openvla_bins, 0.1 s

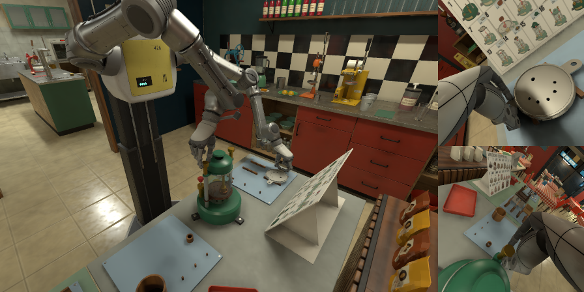R -51 59 749, 1 87 48, -56 40 -72, 13, tips 15 31 134, 16 71 136, 7 49 68, -11 47 60. L 354 134 1154, 1 88 48, -75 -31 59, 7, tips 17 -34 122, 18 -67 124, 7 -49 68, -11 -47 60. Base. Camera 700, 0 -88 -48

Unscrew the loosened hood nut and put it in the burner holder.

129 128 128 127 158 145 34 128 127 128 128 129 128 128 128 128 128 128 128 128 128 128 128 128 128 23 128 129 128 128 127 128 128 128 128 128 128 128 128 128 128
